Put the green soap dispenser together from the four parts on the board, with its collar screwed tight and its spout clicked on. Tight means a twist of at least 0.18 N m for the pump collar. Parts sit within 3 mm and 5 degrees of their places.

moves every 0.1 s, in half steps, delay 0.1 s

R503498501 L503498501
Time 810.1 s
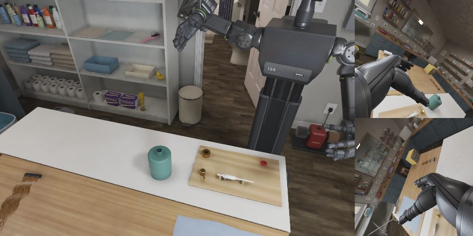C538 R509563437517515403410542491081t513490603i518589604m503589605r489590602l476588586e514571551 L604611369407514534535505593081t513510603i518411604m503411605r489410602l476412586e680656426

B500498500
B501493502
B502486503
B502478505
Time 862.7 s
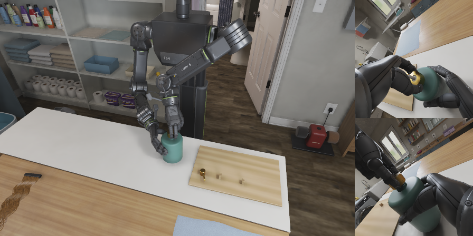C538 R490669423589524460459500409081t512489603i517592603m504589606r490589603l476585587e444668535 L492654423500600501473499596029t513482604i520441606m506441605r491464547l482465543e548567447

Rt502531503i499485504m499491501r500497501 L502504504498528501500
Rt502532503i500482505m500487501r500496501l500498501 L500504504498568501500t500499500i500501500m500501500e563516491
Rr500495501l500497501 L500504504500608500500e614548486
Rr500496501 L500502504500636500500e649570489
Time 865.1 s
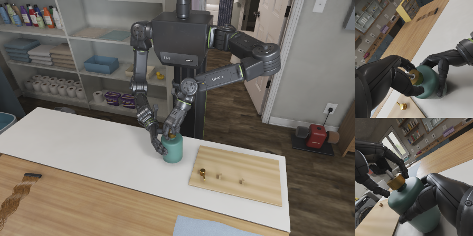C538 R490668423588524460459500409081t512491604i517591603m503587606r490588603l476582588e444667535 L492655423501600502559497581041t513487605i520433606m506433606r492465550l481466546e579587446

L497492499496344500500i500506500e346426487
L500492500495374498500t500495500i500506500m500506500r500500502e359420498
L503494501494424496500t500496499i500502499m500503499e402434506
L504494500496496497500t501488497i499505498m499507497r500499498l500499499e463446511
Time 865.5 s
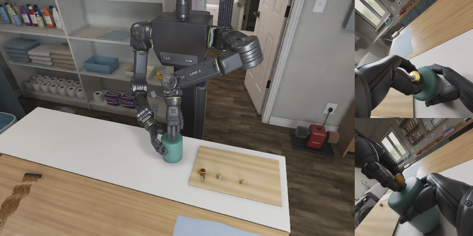C538 R490668423588524460459500409081t512491604i517591603m503587606r490588603l476582588e444668535 L491654423499600501486499599032t512482605i520439606m506437606r492466555l482468550e560579444

L504496500499564498500t502484496i499508498m499509497r500500497l501500498e526460512
L504498503499614498500t502483495i499509498l501500498e585490509
L504498503500640500500t501480494i499509498m500509497r500500498l501500498e621520509
L504498503500652500500t500481494m501508497r500500498l500500498e624534512
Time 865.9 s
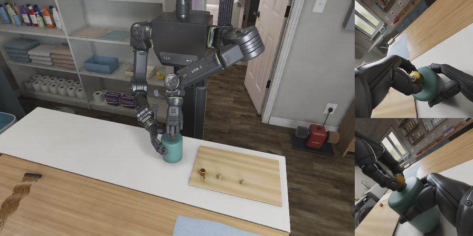C538 R490668423588524460459500409081t512491604i517591603m503587606r490588603l476582588e444668535 L491654423500600501516499599028t514481604i520440605m504440605r492466553l483467548e559572445

L504498504500656500500t500483495i499508498r500500498l500500498e604528516
L504498503499646503500t500484496i499508499m500507498r500500498l500500498
Ri500483504m500489500r500498500 L503496501497628504500t500487497i499508499r500500498l500500498e536506509
L501496497498610505500m500510498r500500498e530540501
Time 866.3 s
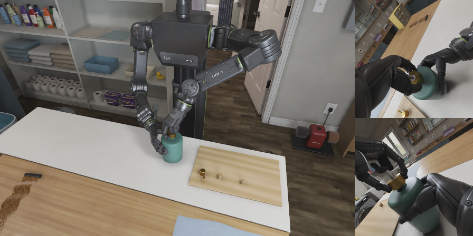C538 R490668423588524460459500409081t512491604i517591603m503587606r490588603l476582588e444668535 L492654423503600502582497557028t512479604i520438605m505437605r492466550l482467546e576576447

L498496496498606505500t501488497r500499498l500499498e529586495
Rt501535502i500484504r500496501 L501498497500616504500t501489497i499508498m501508498
L501496502501616506500t500492498i499504499m500504499
L501496502503584505500t499498500i500501500m500501500r500501501l500501501
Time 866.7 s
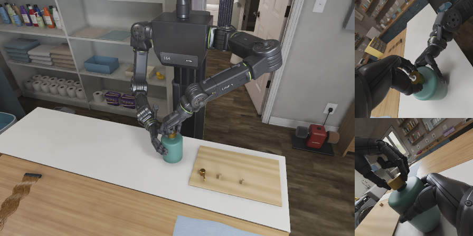C538 R491668424589524460459500409081t513492604i517591603m503588606r490589602l476582588e444668535 L492654423503600499600497502029t513480604i521439605m505439605r492466548l482466543e580584447

L499496503503532505500t499500500i500499500m500499500r500501501l500501501
L499498503501468502500t499501500i500498500m500498500
L501498502500420500500t499501500i500498500m500497500e516440510
L502498504500394500500t499502500i500497500m500497500e512428510
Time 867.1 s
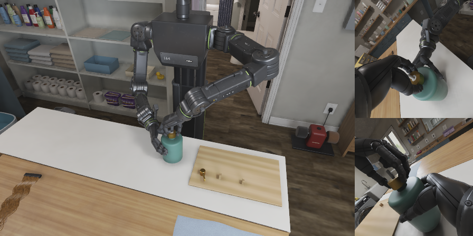C538 R491668424588524460459500409081t512492604i517591603m503588606r490589602l476582588e444668535 L492654423501600500599499487033t513482604i521437605m505437605r492467549l482467544e579591446

L501498506501388502500t500503500i500496500m500497500e508456507
L499498507500388504500i500497500m500499500e504494503
L497496504498376505500t500503500i500499500r500500501l500500501
L496494500496362504500t500503500r500500502
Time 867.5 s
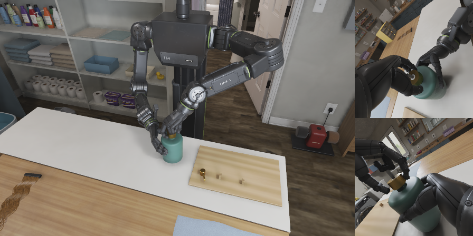C538 R491668424588524460459500409081t512492604i517591603m503588606r490589602l476582588e444668535 L492655424503600501590497544039t512485604i521433605m505434605r492467549l482467544e581584448

L495494498496350504500t500502500l500500501e436518478
L495494498495344503500t500497500i499503500m501501500r500500506l501500505e398486474
L496496497496344502500t500495500i499505500e363444481
L497494499495352498500i499505500e344420492
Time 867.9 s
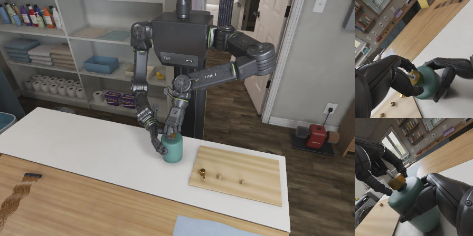C538 R491668424588524460459500409081t512492604i517591603m503588606r490589602l476582588e444668535 L492654423500600502532498595038t512485604i520435605m505434606r492467553l482467548e574586445

L502494499495394498500t500496500i500502500l500500501e377426503
L502494499494450496500t501494499i500503500m500504499r499499499e427438510
L504496500496524497500t502484496i499508498m499510497r500500498l500500498e496456511
L504498500499586498500t502477492i499511497m499513496r500500497
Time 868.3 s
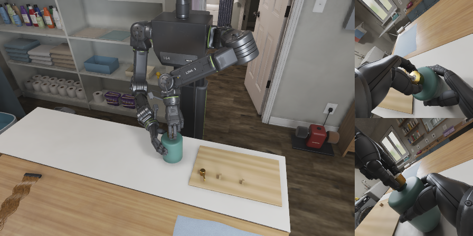C538 R490668424589524460459500409081t512492604i517591603m503588606r490589602l476582588e444668535 L491654423499600500481500598031t512481604i520438605m506436605r492466555l482467550e555575444

L503498501501626497500t502477492i499511497e606504508
L504498503500646500500t501474491i499513497m500512497r500500498l501500498e623526510
L504498503500652500500t501476492m500511497r500500498e621534514
L504500503500650500500t500479494i499511498m500510498r500500498l500500498e592526515
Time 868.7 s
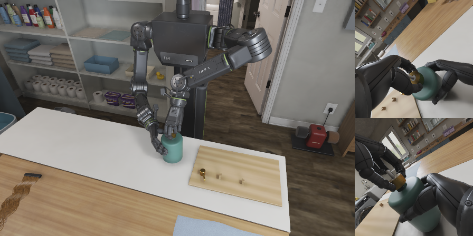C538 R491668424588524460459500409081t512492604i517591603m503588606r490589602l476582588e444668535 L491654423501600501543499590028t513479604i520440605m505439605r492467552l483467547e566574446

L503498501499638503500t500482495i499509498m500509498r500500498l500500498
L502498499498620505500t500486496i499508498m500508498r500500498e534520506
L499498498498606505500t501491498i499506499m500507499r500500498l500500498e531554500
L499498498498608505500t501493499m500506499r500499498l500499498e526596494
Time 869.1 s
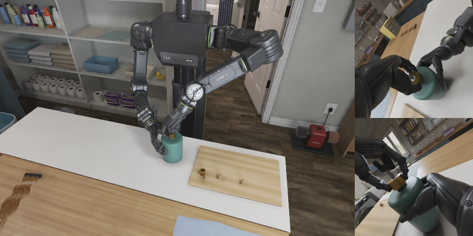C538 R490668424588524460459500409081t512492604i517591603m503588606r490589602l476582588e444668535 L492654423502600501592497539028t512479604i520439605m505437605r492467550l482467545e577576448

Rt500533503m500487501r500495501 L501498497500620504500t501492498i499505499
L500498500503610505500t500490498m500504499
L499498503504578507500r499499499l500499499
Lt498488497i499506499m500505499
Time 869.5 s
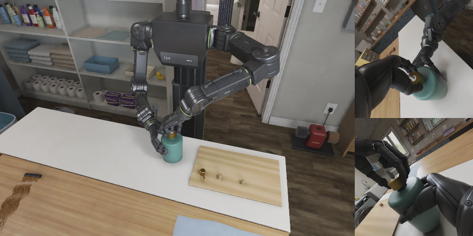C538 R490668424588524460459500409081t512491604i517591603m503588606r489589602l476582588e444668535 L492654423502600499598498483029t514480604i520439605m505438605r492466548l482466543e579590446

Lt498486496i499507499
Lr500499499l500499500
Li499506499
Lt499487497r500499499
